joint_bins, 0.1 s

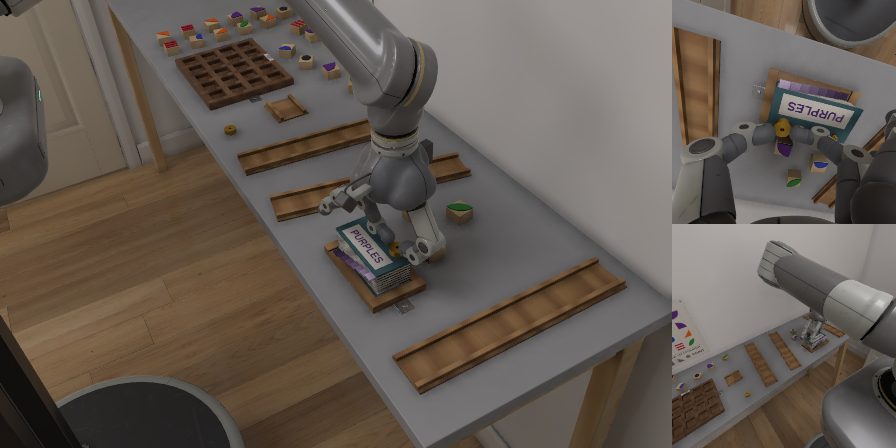R joints -21 72 -63 98 54 73 162, 587 -215 73, 0 0 -100, -32 95 0, 16, tips 0 -23 159, 30 126 155, 0 17 161, -30 126 156. Torso joints 885. Camera 297 -844 723, 23 72 -66, 93 -36 -7

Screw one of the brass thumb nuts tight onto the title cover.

128 129 127 127 128 129 132 3 128 122 132 128 128 128 128 137 134 128 128 128 128
